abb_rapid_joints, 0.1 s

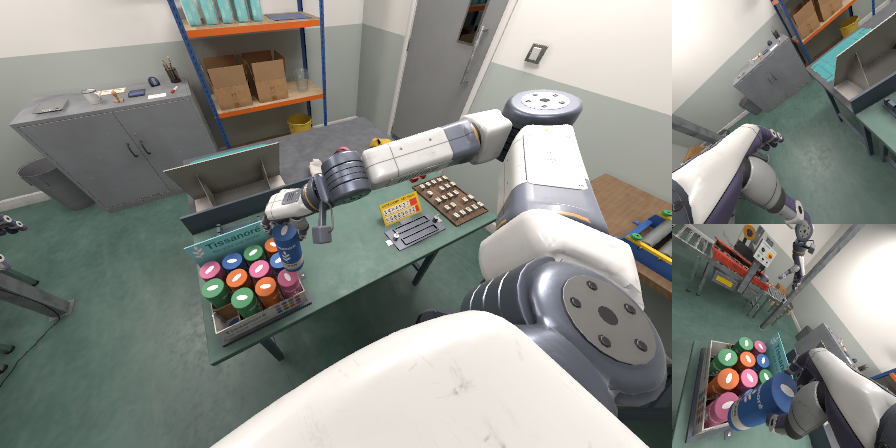R joints 100 61 -107 135 55 -43 39, 450 -113 329, 18 7 -98, 64 75 17, 35, tips 15 13 124, 16 81 125, 7 44 63, -10 43 56, -22 42 50. L joints 84 51 -77 68 -108 61 -162, 713 396 350, 0 0 -100, -100 0 0, 96, tips 15 12 123, 21 -106 124, 4 -106 125, -13 -107 122, -28 -104 102. Torso joints 831. Base. Camera 116 -41 739, 55 -35 -76, -53 -85 0
T_ROB_R: MoveAbsJ [99.9,60.7,-106.9,134.8,55.4,-42.6,39.0], vmax, fine, tool0;
T_ROB_R: g_MoveTo 35.0;
T_ROB_R: Set_thumb [14.8,12.7,124.5];
T_ROB_R: Set_index [15.8,80.9,125.3];
T_ROB_R: Set_middle [6.6,44.5,63.0];
T_ROB_R: Set_ring [-10.1,42.6,55.7];
T_ROB_R: Set_little [-21.9,41.5,50.5];
T_ROB_L: MoveAbsJ [83.9,51.3,-76.6,68.0,-107.7,61.1,-162.0], vmax, fine, tool0;
T_ROB_L: g_MoveTo 96.0;
T_ROB_L: Set_thumb [15.1,12.0,123.1];
T_ROB_L: Set_index [21.1,-105.6,124.2];
T_ROB_L: Set_middle [4.0,-106.2,125.3];
T_ROB_L: Set_ring [-12.5,-106.9,121.5];
T_ROB_L: Set_little [-28.1,-104.4,102.2];
Set_torso [830.7];
Set_base [0.0,0.0,0.0];

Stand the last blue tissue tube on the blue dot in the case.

T_ROB_R: MoveAbsJ [97.7,48.5,-103.6,133.5,48.0,-50.0,54.3], vmax, fine, tool0;
T_ROB_R: g_MoveTo 19.8;
T_ROB_R: Set_thumb [15.4,25.2,123.3];
T_ROB_R: Set_index [16.6,68.9,124.2];
T_ROB_R: Set_middle [6.6,44.6,63.0];
T_ROB_R: Set_ring [-10.6,42.0,56.2];
T_ROB_R: Set_little [-21.5,41.5,50.5];
T_ROB_L: MoveAbsJ [84.1,51.3,-76.5,67.8,-107.5,61.3,-162.2], vmax, fine, tool0;
Set_torso [827.3];
